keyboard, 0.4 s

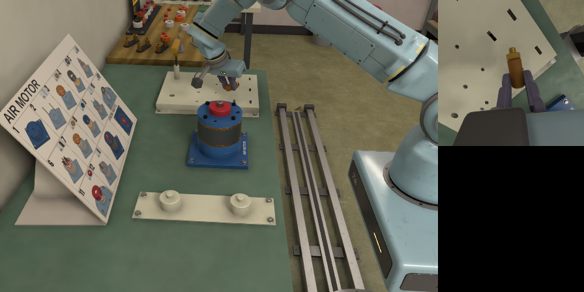R 34 524 1053, 32 92 21, 82 -16 -55, 19. Base. Camera 574, 1 58 81, 100 -2 0

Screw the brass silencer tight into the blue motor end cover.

> d2 r47 s83 k29 q23 l4 x19
